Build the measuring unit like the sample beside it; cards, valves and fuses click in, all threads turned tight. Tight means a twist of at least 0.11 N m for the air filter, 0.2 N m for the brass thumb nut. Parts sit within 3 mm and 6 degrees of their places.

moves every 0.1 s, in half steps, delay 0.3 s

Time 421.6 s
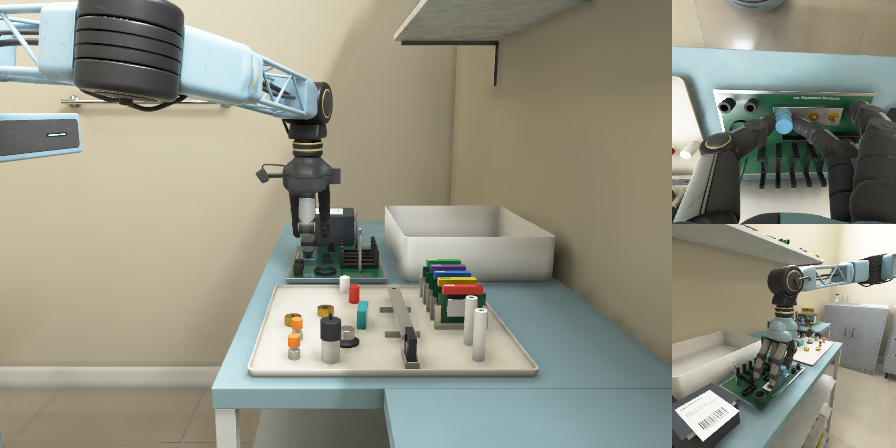C511 R485567529500600505496495600021t500477676i530595676m500521678r470595676e438484421

R500500502500418500500t500495500m500504500e507498511
R500500500500418500500
R498500500500418500500i500507497r500507497
R498500500500418498500t500499500i500517490r500517490e507494511
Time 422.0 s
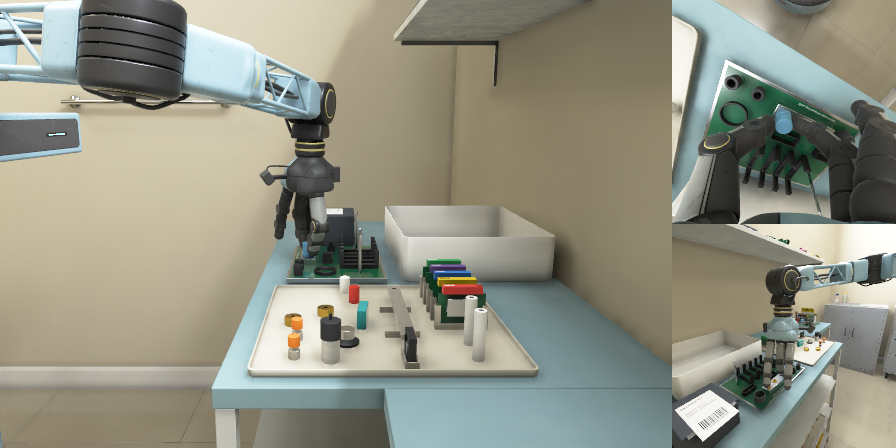C511 R485567529498600504452495588023t500476676i530596676m500522678r470596676e438483422

R500500502500418498500i500517490r500520487
R500498500500418500500i500516489r500518487
R500498500500418500500i500513490r500513491e503492505
R500500500500420500500i500510492r500508494
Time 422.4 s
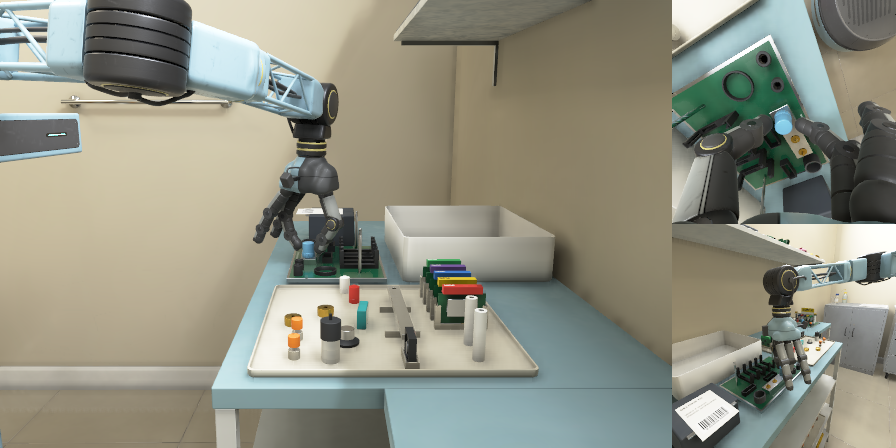C511 R485567529496600502410495544030t500472676i530607670m500525678r470607670e440482424

R500502500500420498500e503498505
R500500500500418498500r500502499
R498498500500418500500i500501499
R498498500500416500500e503494505
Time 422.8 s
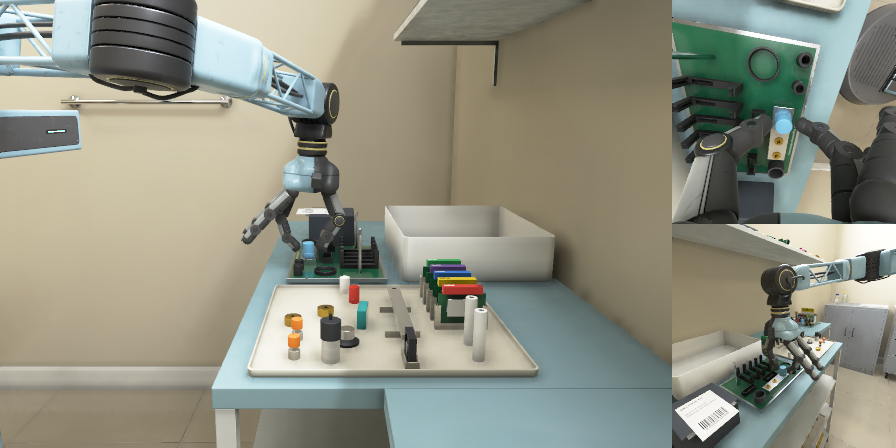C511 R485567529495600499401495484030t500472676i530623658m500525678r470624658e441480425

R498500500500414500500
R500500500500414500500r500501499
R500498500500414500500e502488502
R498500500500414500500
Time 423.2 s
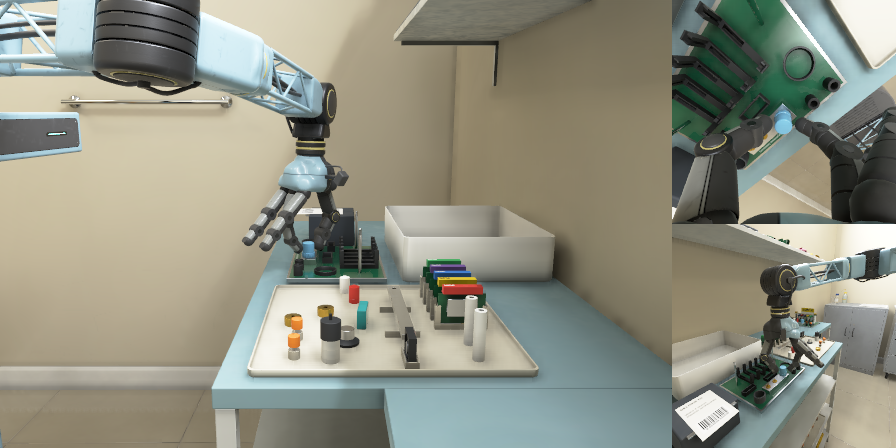C511 R484567529497600497430496429030t500472676i530624657m500525678r470624658e441479427

R500500498500420500500r500502498e500496498
R500498500502430500500
R500500500502448500500
R500500500500476500500
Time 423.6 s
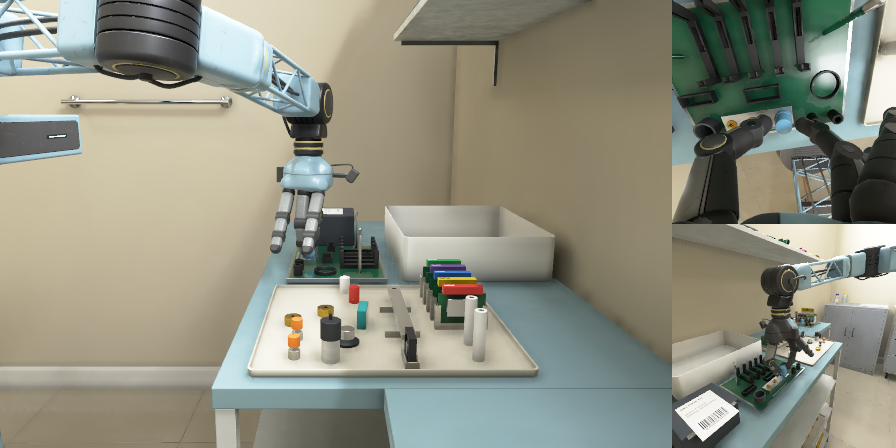C511 R485567529500600495494495400030t500472676i530625657m500525678r470623658e442476427

R500500500
R500500500500500500500
hold
hold
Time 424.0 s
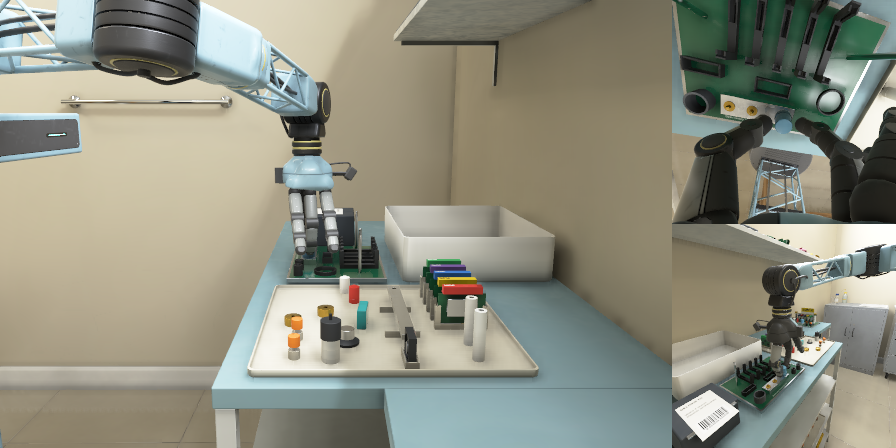C511 R485567529501600496517496402030t500472676i530625657m500525678r470623659e442475427

R500500500500504500500t500504500m500496500r500502498
R500500500500506498500t500506500m500494500
Rt500506500
R500500500500502500500t500506500m500494500
Rt500502499m500498499
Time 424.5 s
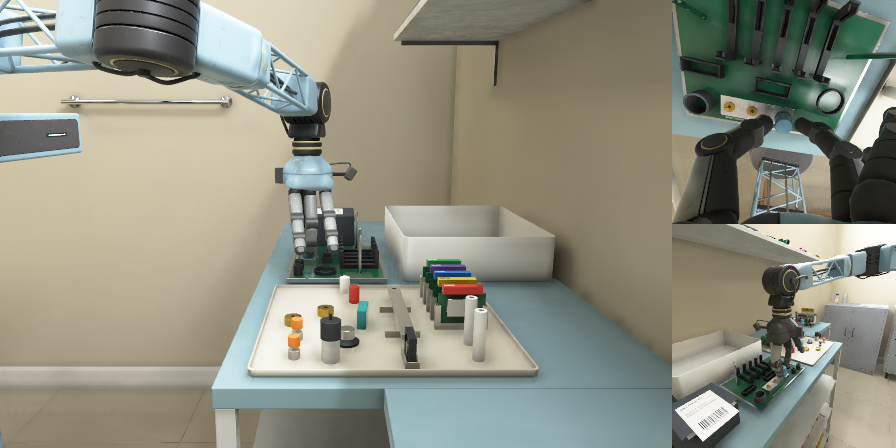C511 R485567529501600496516496401027t500474676i530625657m500524678r470623659e442475427

R500500498500504500500t500504498i500498502m500493497r500501499
R500500498500524500500t500508497i500493506m500488495r500498502e500508498
R500500500500546500500t500511496m500485494r500494505
R500500500500566500500i500492506m500486495r500492507
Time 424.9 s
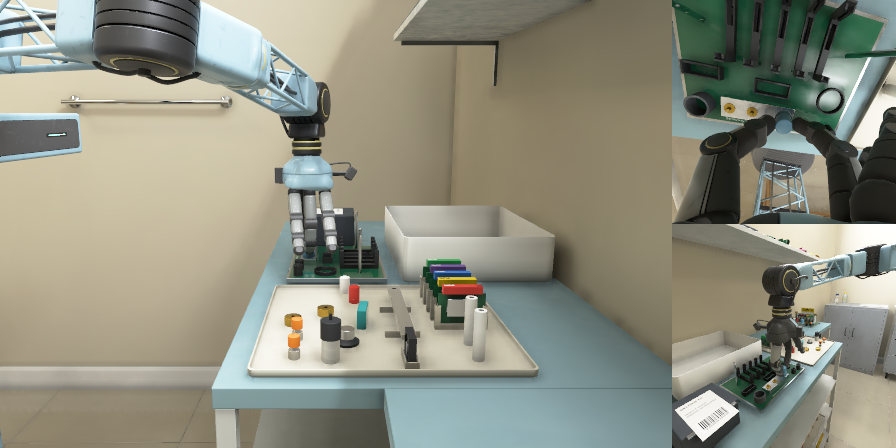C511 R485567529501600496513496401020t500477676i530625657m500520678r470622660e442475427

R500498500500578500500i500492506r500492506e500508500
R500498500500582500500i500492506r500493505
R500498500500582502500i500492505r500494504e500510500
R500498500500582502500i500492505r500495503
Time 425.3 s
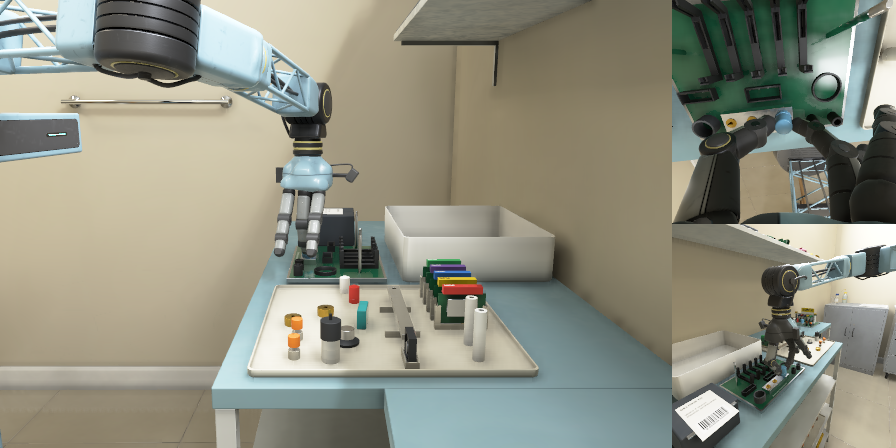C511 R485567529499600496468496405018t500477676i530615665m500519678r470613667e442477427

R500498500500584500500i500492505r500496503e497512495
R500498500500584500500i500492505r500496502
R500498500500582500500e497512497
R500498500500582500500r500499500
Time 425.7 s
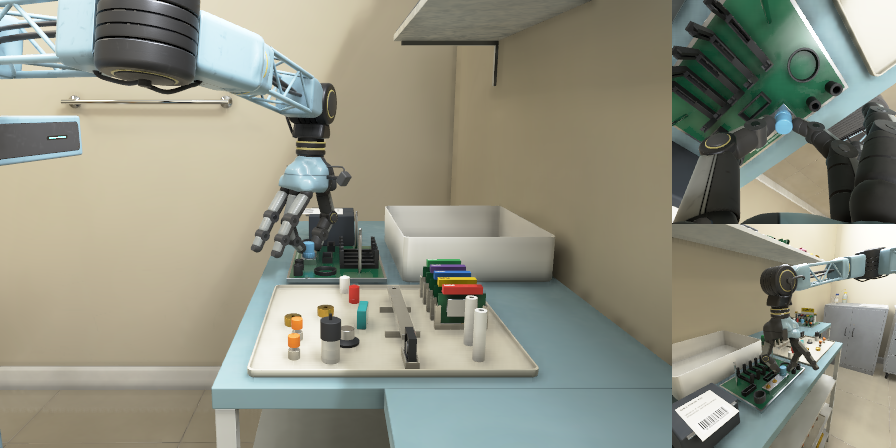C511 R485567529497600498419496442018t500478676i530605671m500519678r470607671e441479426

R500498500500582500500r500497502
R500498498500584500500r500495502e497504495
R500498498500584502500
R500498498500582502500e493508489
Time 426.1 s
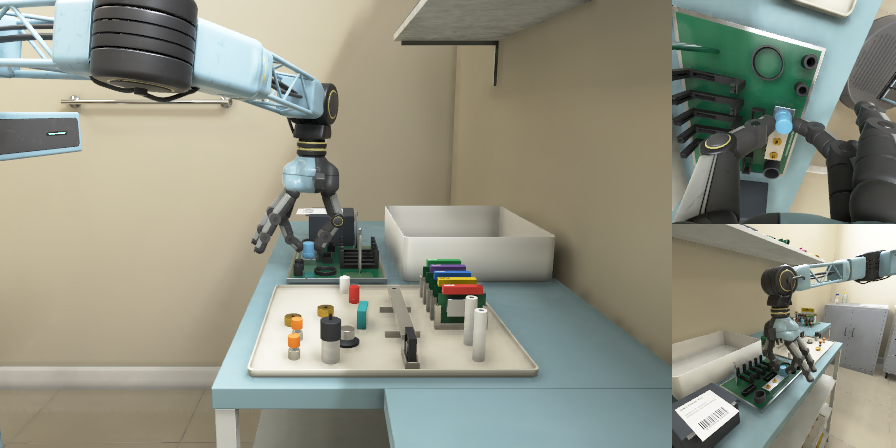C511 R485567529496600500400496500018t500478676i530600675m500519678r470604672e441480425

R500498500500582500500r500496502e494512491
R500498500500580500500
R500500500500572500500
R498500498500556500500e497506497
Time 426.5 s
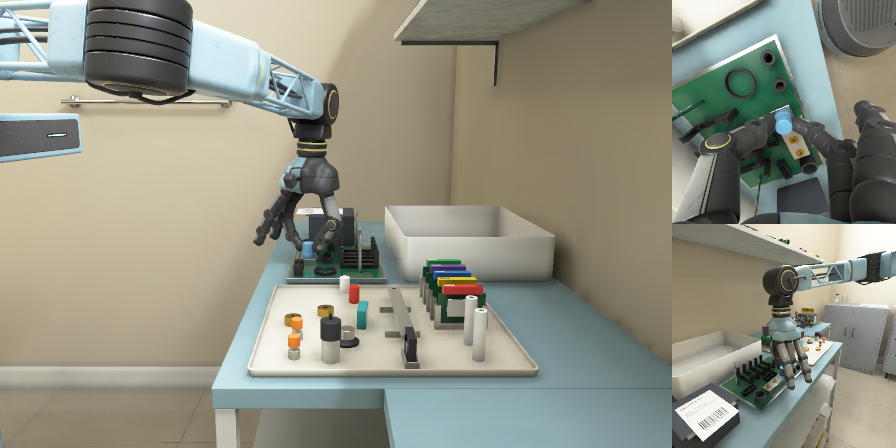C511 R485567529496600503419495558018t500478676i530600675m500519678r470598675e439482423

R500500500500528500500
R500500500500508500500
hold
hold
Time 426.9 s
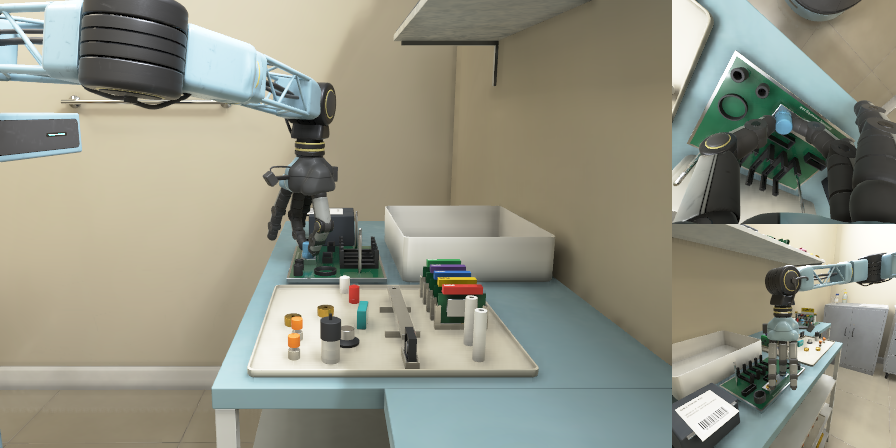C511 R485567529498600504447495585018t500478676i530599675m500519678r470595676e439483422

R500500500500530500500t500512496i500500499m500482493r500501499
R500500500500554500500t500519492i500502499m500471486r500503498
R500500500500542500500t500524489i500499500m500465482r500502499
Ri500497501m500464482r500501500
Ri500497501r500499501
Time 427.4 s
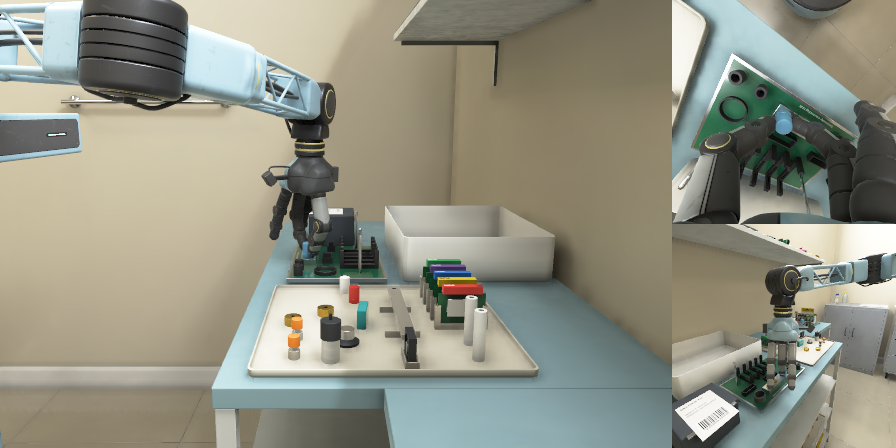C511 R485567529498600504454496589018t500478676i530599675m500519678r470595676e439483422

Ri500497501r500498501
Rt500518493m500473488
R500500500500500500500t500506498i500501500m500490497r500501500
Rt500499500m500500501
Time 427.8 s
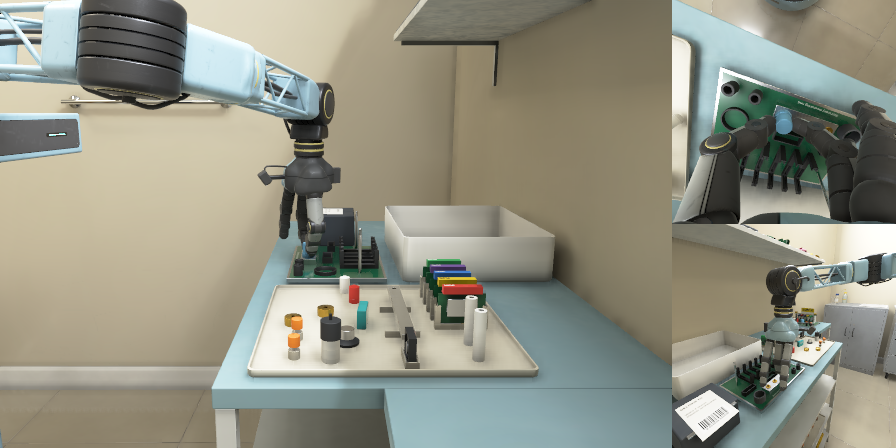C511 R485567529499600504470495595016t500479675i530597675m500518677r470596676e438483422

R500500500500500500500m500501500
hold
Rt500499500m500500499
Rt500497499m500502499
R500498500500502500500t500495500i500509495m500505500r500509495
R500496500t500495500i500516491m500505500r500514492
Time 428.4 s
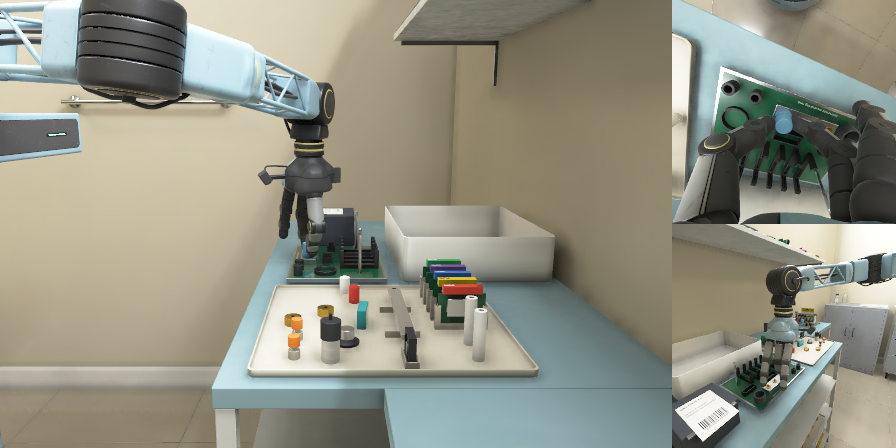C511 R485567529499600504470495595022t500476676i530598675m500521678r470597676e438483422

R500490500500502500500t500497500i500520487r500515491e500500500
R500486500i500513491m500501500r500513491e500498500
R500476500r500510493e500494500
R500468498i500505496r500508493
R499464486i500505496r500507494
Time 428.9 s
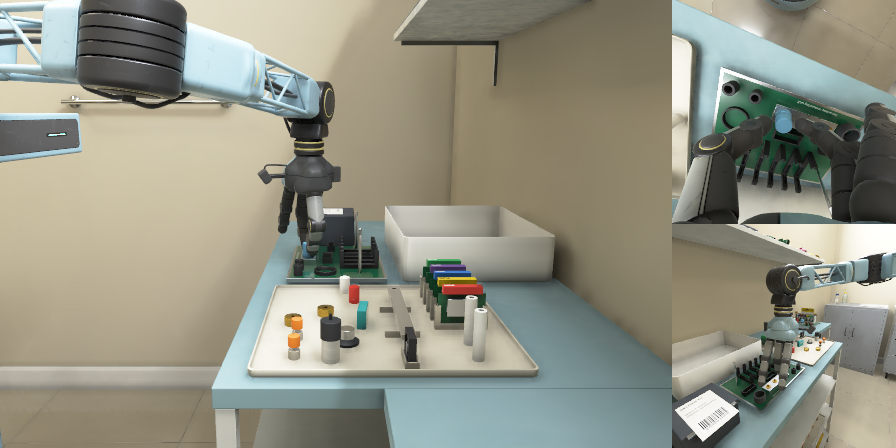C511 R485566529499600504471495596031t500472675i530614666m500526678r470610669e438483422

R500464471i500505495
R499470451500498500500i500504496
R498478431500494500500i500505496r500504496
R500482412500494502500e452490435
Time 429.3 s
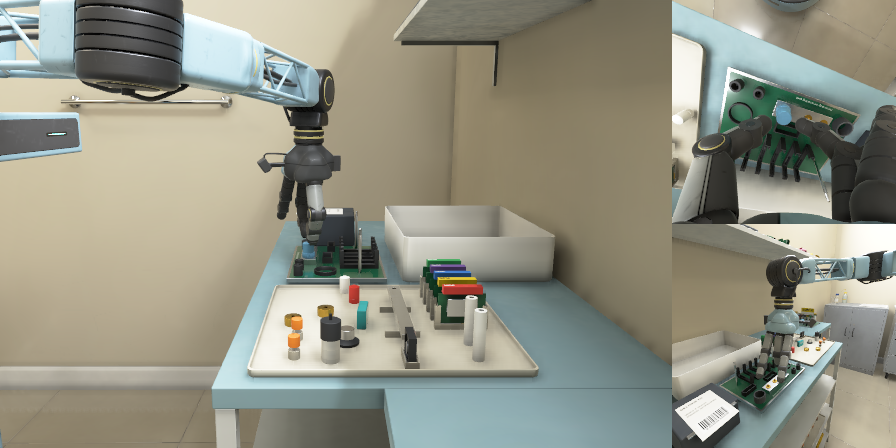C511 R485560528499600504471495596031t500472675i530620661m500526678r470619662e438480420

R500486402500494502500i500504496e448498434
R501492399500494500500i500501499r500504496e444500435
R501494397500494500500r500503497e442496437
R501496395500496500500e441496442
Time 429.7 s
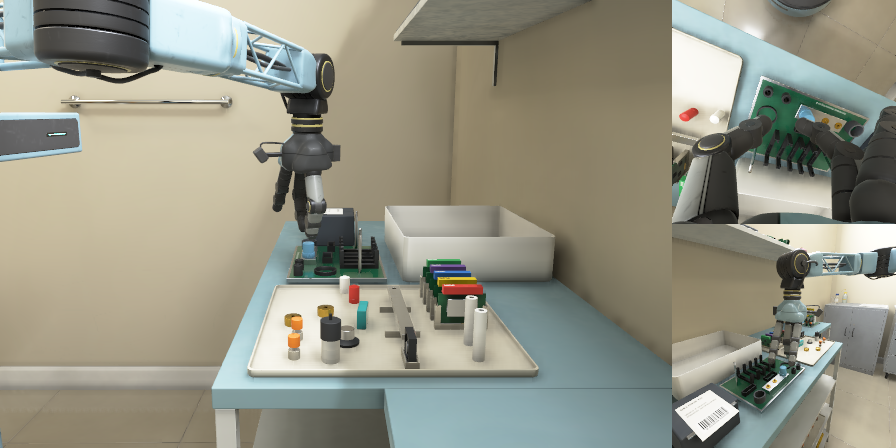C511 R485555514499600505468495595031t500472675i530624658m500526678r470622659e430476410

R501500395498496500500e440498444
R499502398498494500500
R499502398498494500500r500503497
R501502397500494500500e442498454
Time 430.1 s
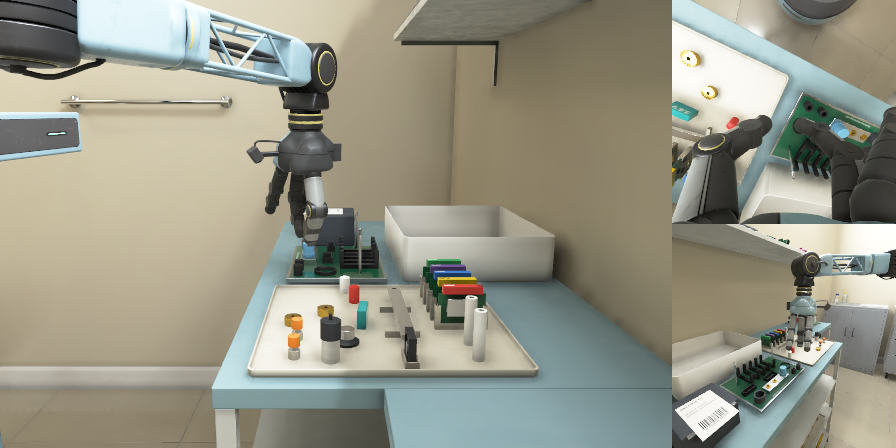C511 R485553492499600505464494593031t500472675i530625657m500526678r470621661e417476396

R501506397500494500500e441508458
R501508397500494500500r500503497e444506464
R499508398498494500500e450502468
R499510398498496500500r500503497e451500472
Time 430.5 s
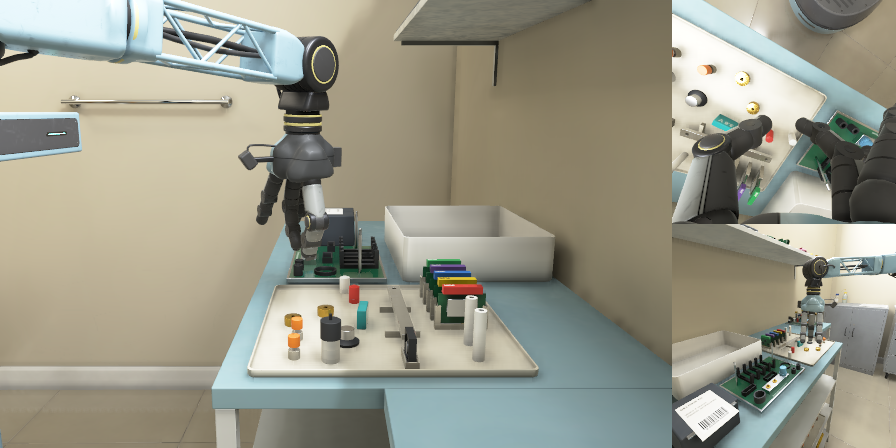C511 R485554469498600505460495591031t500472675i530625657m500526678r470619662e404475385

R499514400500496500500r500503497e453502474
R501516405500494500500r500503497e458506479
R501518414
R501518424498496500500r500505496
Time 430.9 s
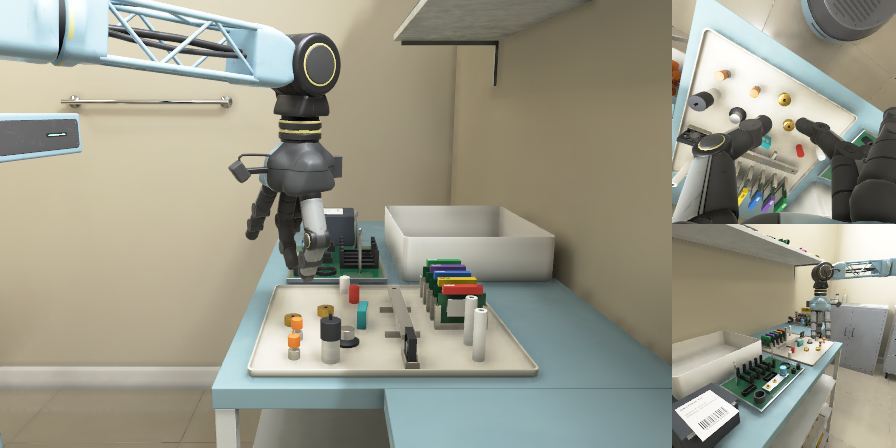C511 R484556447498600505456494590031t500472675i530625657m500526678r470618663e392477378

R500520436r500506495
R500524455498498500500r500505496e484516493
R501526469r500505496
R501516485500498498500r500505496
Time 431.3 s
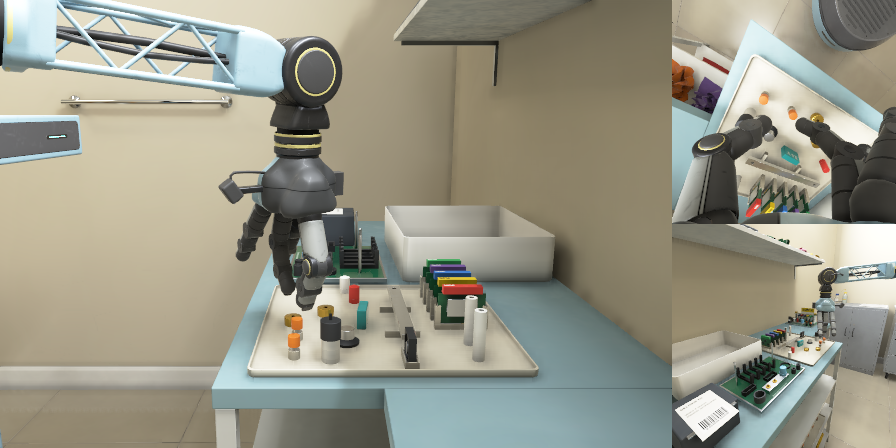C511 R484560428497600505453494588031t500471675i530625657m500526678r470616664e384478373

Rr500505496
hold
R500500502
Rr500502498
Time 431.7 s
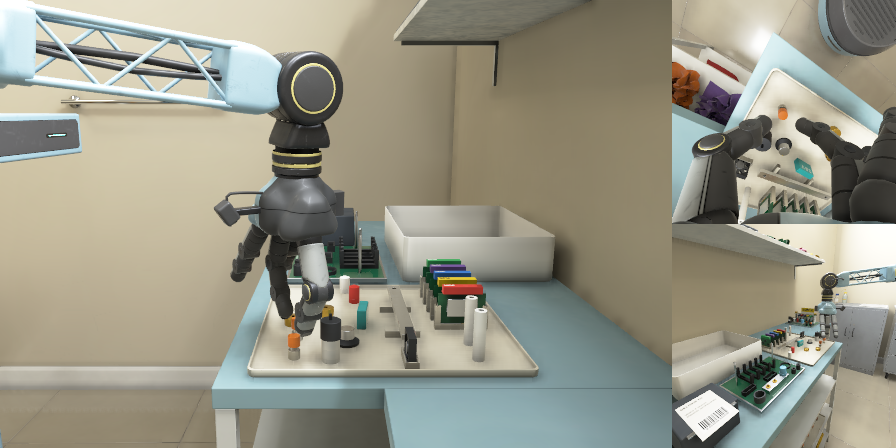C511 R484564420497600505451494587031t500471675i530625657m500526678r470622660e381481372

hold
R500500500
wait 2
R498502500t500502500m500497500r500502498
R498506500498500500500t500500501i500499501m500499500r500501499
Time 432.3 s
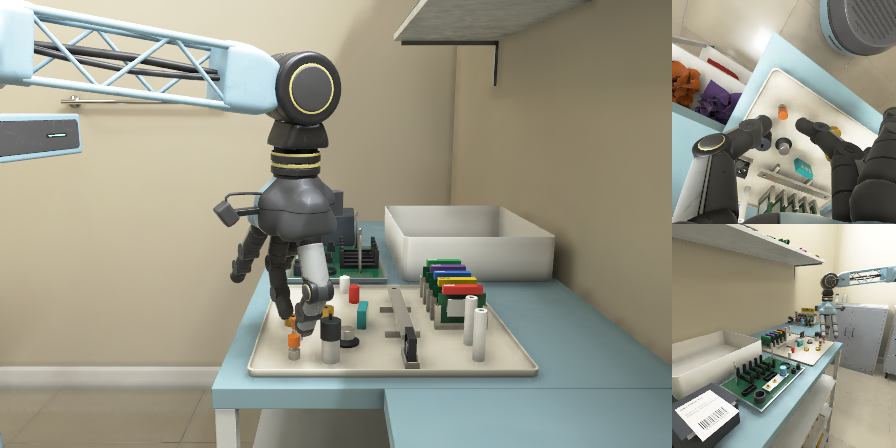C511 R484564420498600505451495587031t500471675i530625657m500526678r470623659e381481372

R498520500i500497502
R500536502t500501500i500500499m500499500r500502498
R500536500t500501500i500500499
R500524500i500500501r500502498
R498512500i500501499r500503497
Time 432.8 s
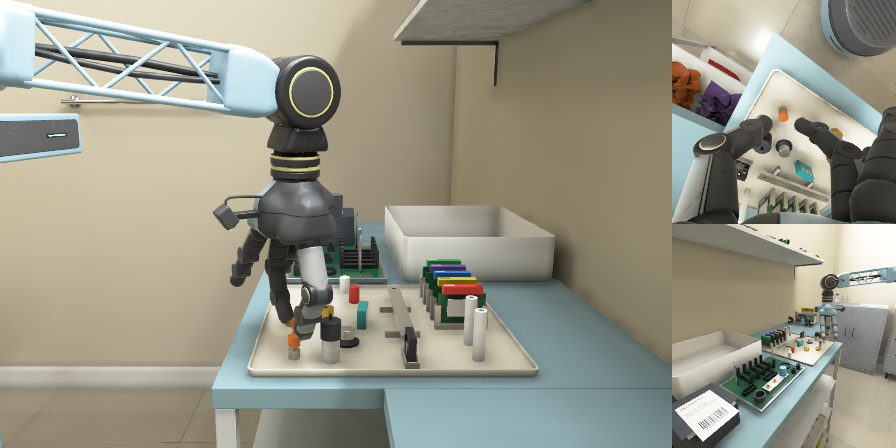C511 R484567420497600504451495587030t500472676i530622659m500525678r470622660e381482373

Rt500501500i500499501m500499500r500503498
Ri500501499m500500501r500504496
Ri500501500m500499500r500503497
Rt500501500i500501499m500499500
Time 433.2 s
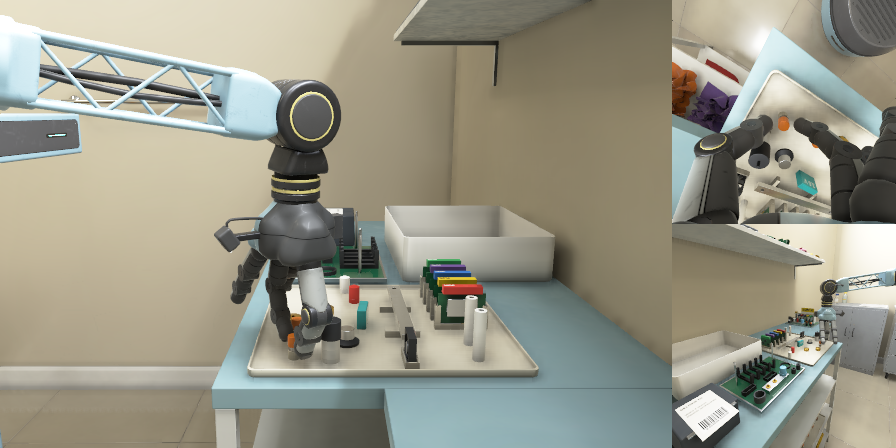C511 R484572421497600504451495587028t500473676i530623658m500524678r470621660e381484373

Rt500505500m500496500
Rm500495500
Rt500505500m500495500
Rt500505500m500495500
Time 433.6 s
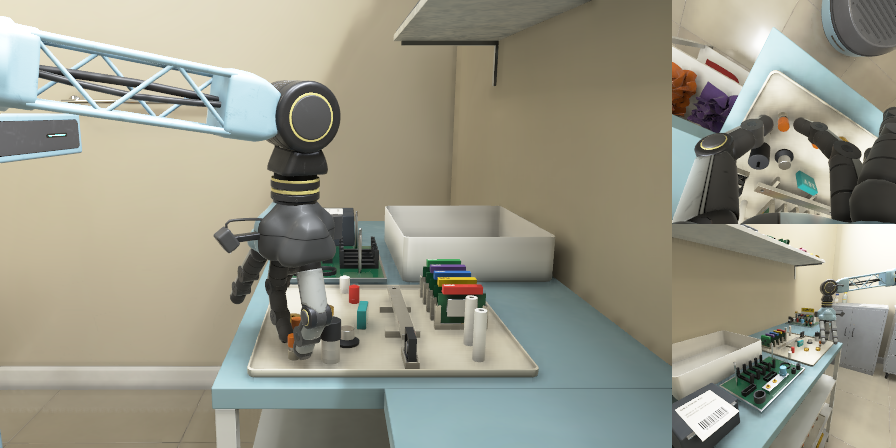C511 R484572421497600504451495587026t500473676i530624657m500523678r470624657e381484373

Rt500505500m500495500
Rt500505500m500495500
Rt500502499i500500501m500496498
Rt500506497i500497503m500488495r500495504
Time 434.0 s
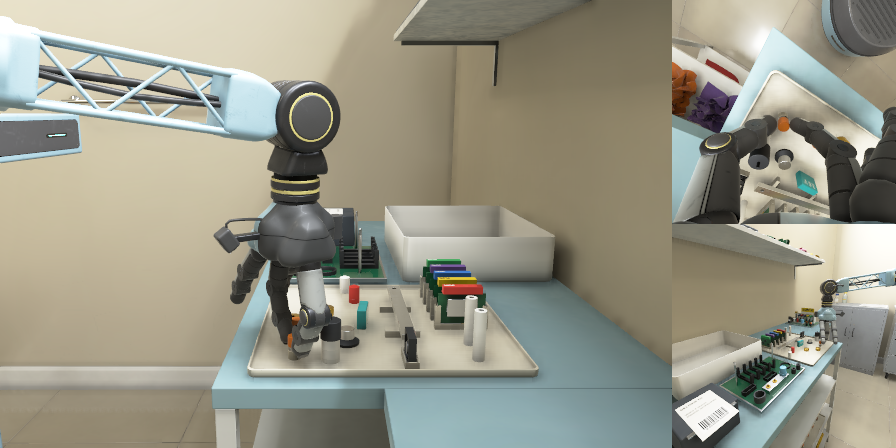C511 R484572421497600504451495587014t500480676i530624657m500517678r470624657e381484373

Rt500511495i500493506m500481491r500493506
R500498500t500513495i500493506m500480491r500492506
R500484500i500492506r500492506
R500470502i500492506r500492506e498490498
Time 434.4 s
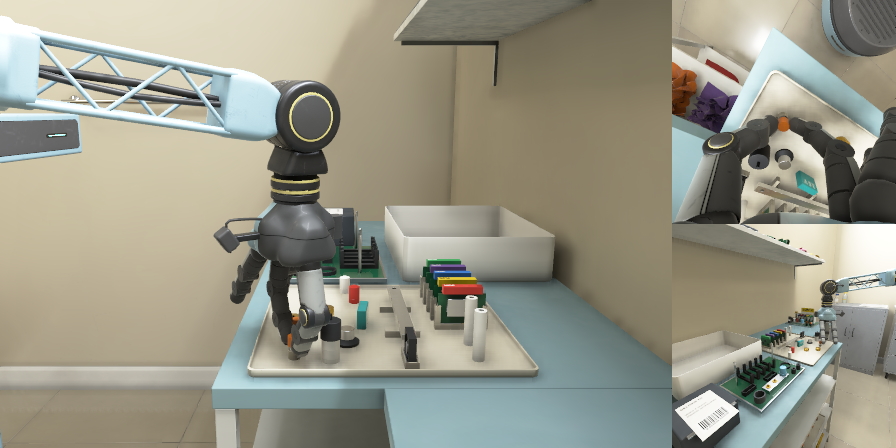C511 R484572421497600504451495587011t500481676i530623658m500515678r470622659e381484373

R500460510i500492506r500492505e504486501
R500460525i500492505r500492505e510482500
R497462550i500492505r500492505e516480507
R496466571i500492505r500492505e527484512
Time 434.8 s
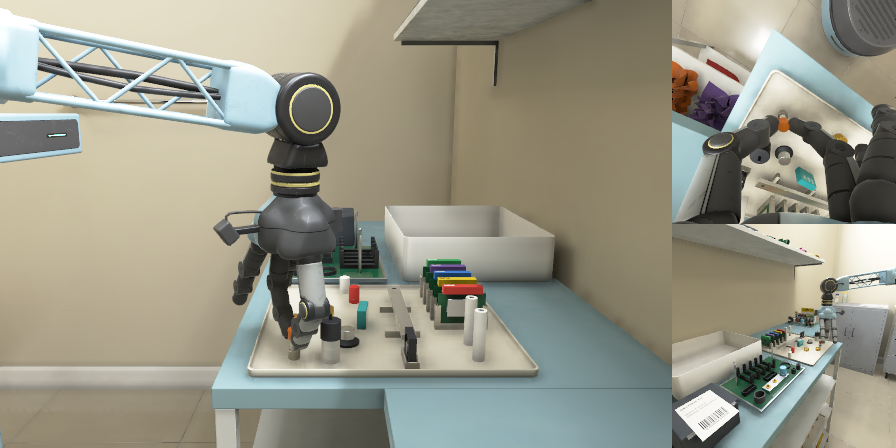C511 R484569421498600504451495587010t500482675i530614665m500515678r470613666e381483373

R495474587i500492505r500492504e537486516
R496482599i500493503r500493503e544492523
R497482603i500496502r500494502e549492524
R495488604i500497501e549496528
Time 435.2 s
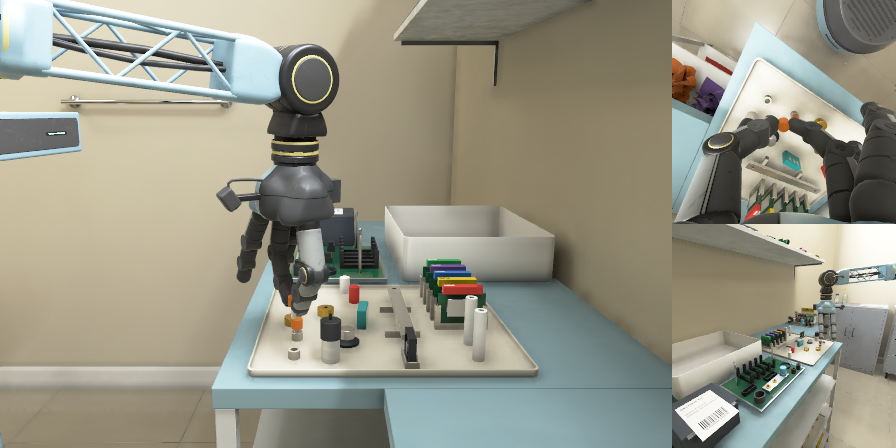C511 R484560433498600504451495587010t500482675i530604672m500515678r470602673e386478375

R493494604i500496501r500498501e555502533
R495494604e558500536
R495498604e556504536
R496500606e559508542
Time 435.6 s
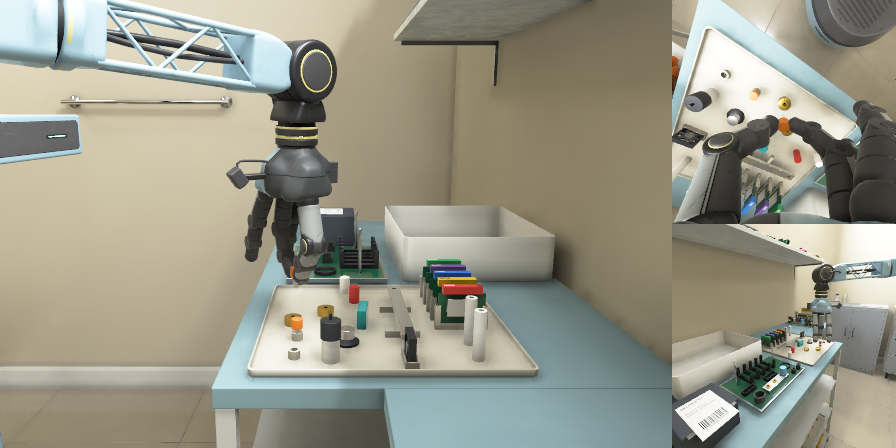C511 R483557452498600504451496587010t500482675i530598675m500515678r470595676e394477379

R496502606e562504547
R495506604e561508550
R494510598
R496510589
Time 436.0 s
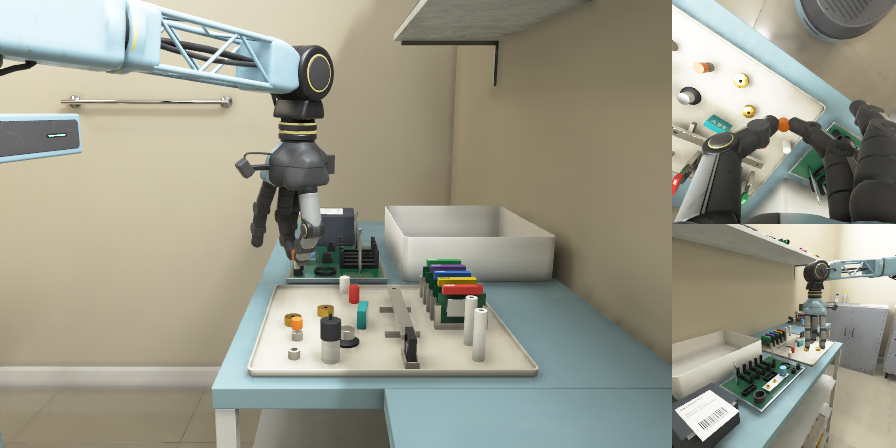C511 R482557475497600504451496587010t500482675i530594676m500515678r470594676e407477387

R495516577e545516545
R496518564
R497522548
R499522533
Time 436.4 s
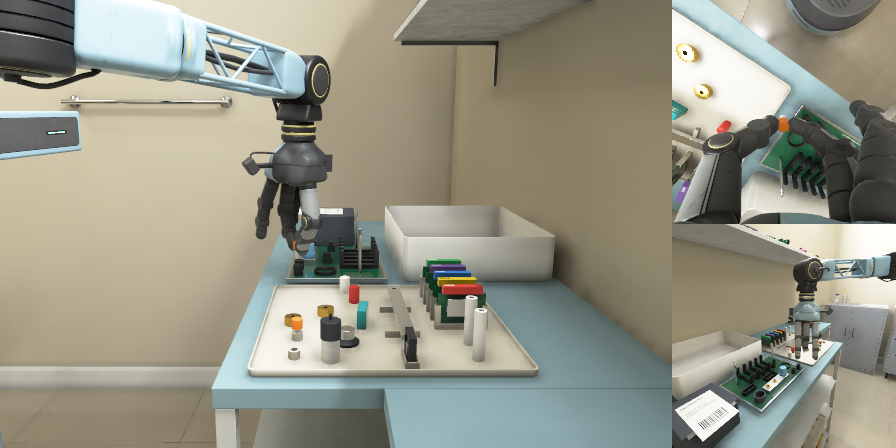C511 R481559496497600504451496587010t500482675i530594676m500515678r470594676e419478398

R500514516
R499504504
hold
hold
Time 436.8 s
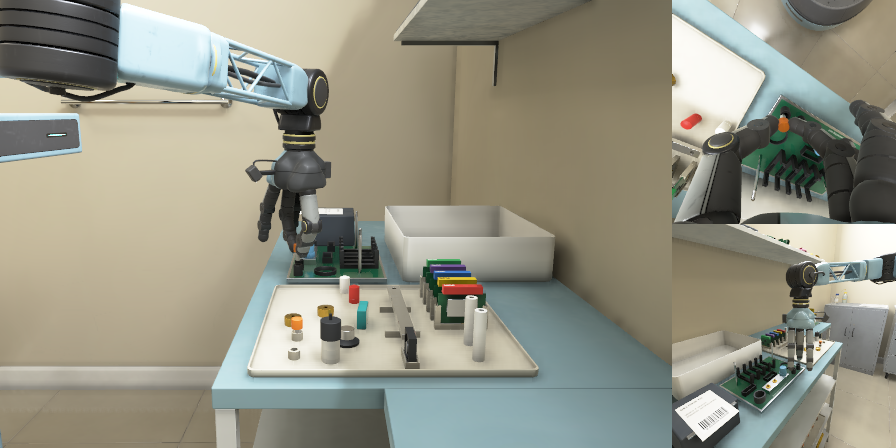C511 R481563507497600504451495587010t500482675i530594676m500515678r470594676e426481405

hold
hold
hold
R500502500
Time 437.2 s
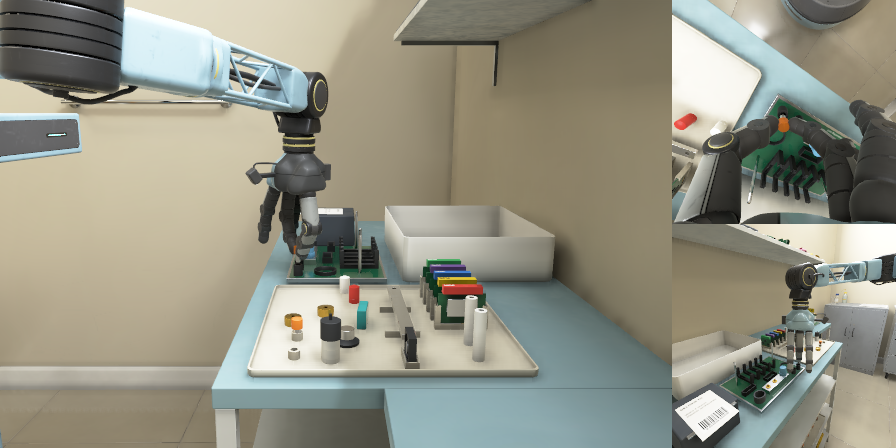C511 R481564508498600504451495587010t500482675i530594676m500515678r470594676e426482405

R500506500502500502500
R500508500
R500510500
R500518502
R500526500
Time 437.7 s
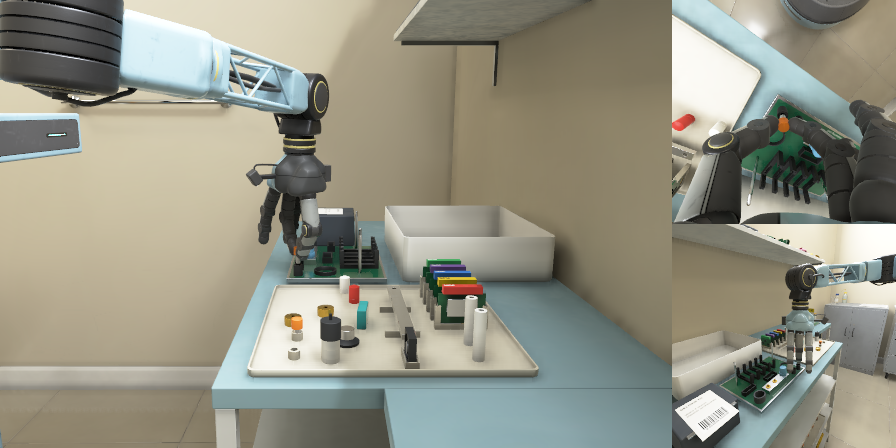C511 R481565508497600505451494587010t500482675i530594676m500515678r470594676e426482405

R500522500
R500514500
hold
hold
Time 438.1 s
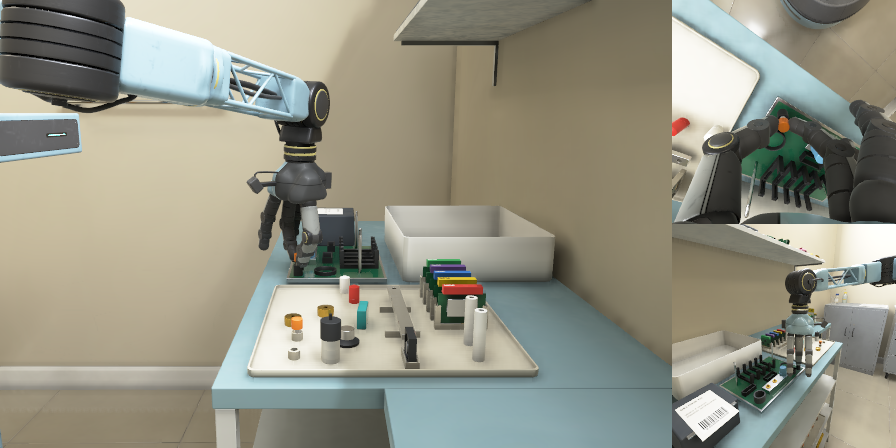C511 R481568508497600505451494587010t500482675i530594676m500515677r470594676e426484405

R500514500500500498500t500520491i500503499m500470485r500503499e498514498
R500522500t500528485m500458474
R500526500t500529485i500501500m500457473r500501500
R500530500m500456473r500499500
Rr500498501
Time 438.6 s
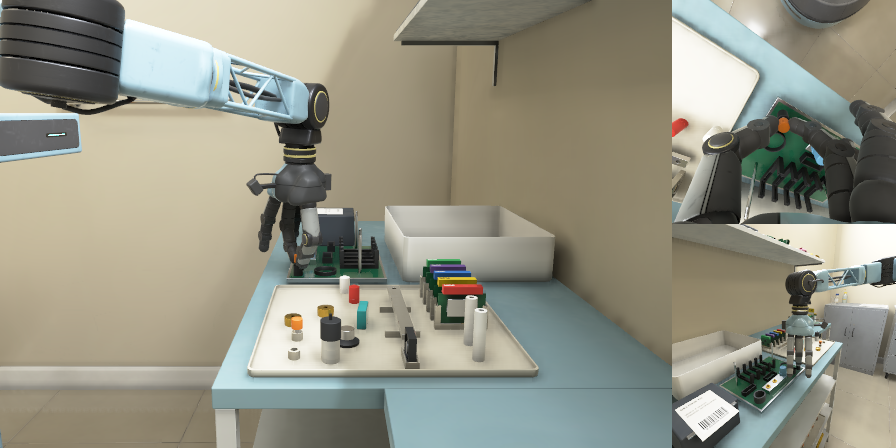C511 R481569508498600505451494587009t500482675i530595676m500515677r470595676e426485405

R500522502500500500500
R500512502
R500504502
R500498502
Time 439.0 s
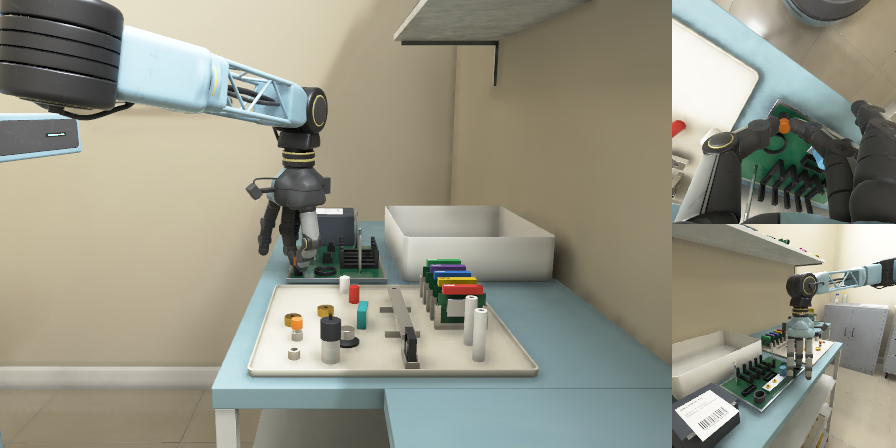C511 R481570508498600505451494587008t500483674i530596676m500515677r470596676e426486405

R500496500i500499501
R500496500
hold
hold
